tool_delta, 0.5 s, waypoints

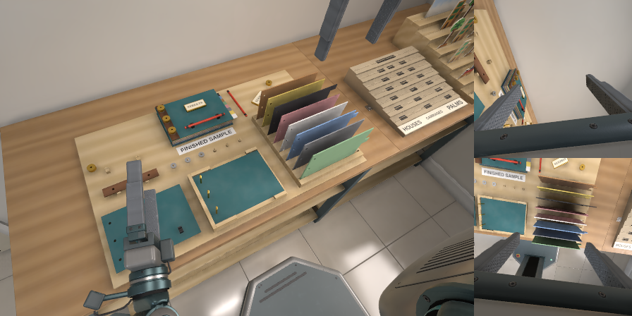R 244 308 477, 0 100 0, 88 0 48, 128. L -161 480 237, -23 -7 97, 3 -100 -6, 128. Base. Camera 695, 5 84 53, 100 -6 0

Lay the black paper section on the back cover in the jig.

R504497512500500512500 L467491487489500503464 B500500500
